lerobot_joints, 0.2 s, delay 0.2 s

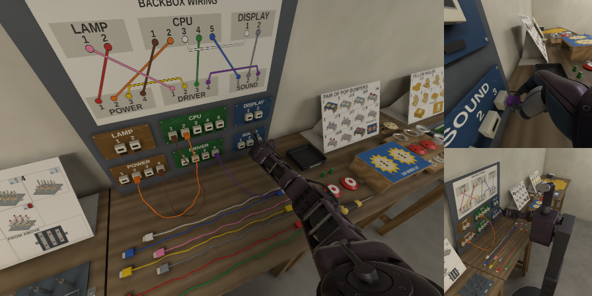R joints 37 36 -30 60 -10 -57 137, 632 -449 968, 76 -7 -65, -10 -99 -1, 5, tips 8 28 103, 13 53 106, 6 38 52, -9 36 46, -18 35 42. Torso joints 800. Base. Head -23 43. Camera 123 -35 1527, 67 -28 -68, -39 -92 0
{"j1.pos": 36.6, "j2.pos": 36.1, "j3.pos": -30.4, "j4.pos": 59.9, "j5.pos": -9.5, "j6.pos": -57.1, "j7.pos": 136.7, "grip.pos": 6, "thumb_x.pos": 8.3, "thumb_y.pos": 28.1, "thumb_z.pos": 103.2, "index_x.pos": 12.9, "index_y.pos": 53.3, "index_z.pos": 105.5, "middle_x.pos": 5.9, "middle_y.pos": 38.0, "middle_z.pos": 52.5, "ring_x.pos": -8.7, "ring_y.pos": 36.4, "ring_z.pos": 46.5, "little_x.pos": -18.5, "little_y.pos": 34.8, "little_z.pos": 42.2, "t1.pos": 799.9, "forward.pos": 0.0, "left.pos": 0.0, "turn_left.pos": 0.0, "pan.pos": -22.8, "tilt.pos": 43.1}

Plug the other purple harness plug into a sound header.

{"j1.pos": 44.1, "j2.pos": 34.0, "j3.pos": -31.9, "j4.pos": 53.9, "j5.pos": -2.3, "j6.pos": -63.7, "j7.pos": 123.1, "grip.pos": 0, "thumb_x.pos": 17.7, "thumb_y.pos": 62.6, "thumb_z.pos": 83.8, "index_x.pos": 21.0, "index_y.pos": 15.6, "index_z.pos": 82.4, "middle_x.pos": 5.8, "middle_y.pos": 38.1, "middle_z.pos": 52.5, "ring_x.pos": -9.0, "ring_y.pos": 35.8, "ring_z.pos": 46.9, "little_x.pos": -18.2, "little_y.pos": 34.8, "little_z.pos": 42.2, "t1.pos": 799.7, "forward.pos": 0.1, "left.pos": -0.1, "turn_left.pos": 0.0, "pan.pos": -22.8, "tilt.pos": 43.1}
